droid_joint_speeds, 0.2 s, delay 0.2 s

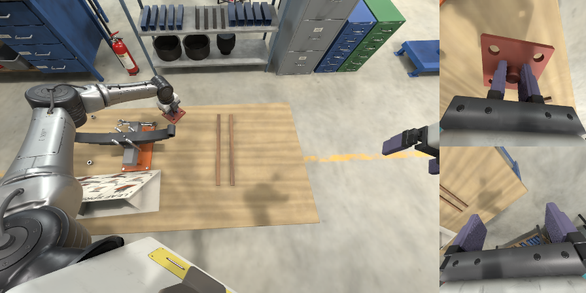R joints 115 54 -112 99 -76 86 -139, 530 -331 1237, 0 0 -100, 0 -100 0, 94. L joints 66 58 -94 78 81 -63 -78, 519 458 910, 0 1 -100, 98 -18 0, 21. Torso joints 472. Base. Camera 211 26 1596, 33 17 -93, 46 -89 0

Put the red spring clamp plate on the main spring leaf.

[0.00, 0.00, 0.00, 0.00, 0.00, 0.00, 0.00, 0.00, 0.10, 0.57, 0.11, 0.65, -0.03, -0.22, 0.60, 1.00, 0.000, 0.000, 0.000, 0.00]
